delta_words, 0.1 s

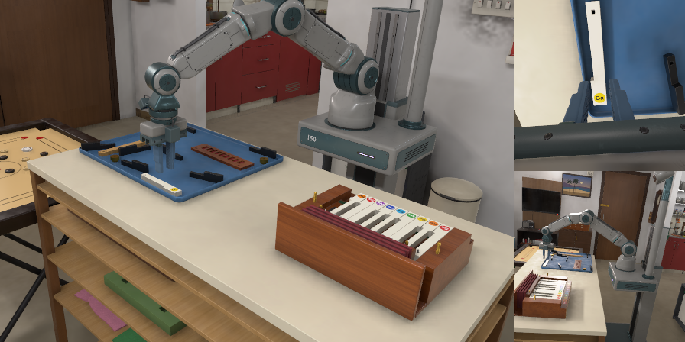R -214 481 1132, -1 100 0, 67 1 75, 24. Base. Camera 551, 2 39 92, 100 -4 0

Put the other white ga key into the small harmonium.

R left 14 down 17 away 14 tipaway 0 B500500500
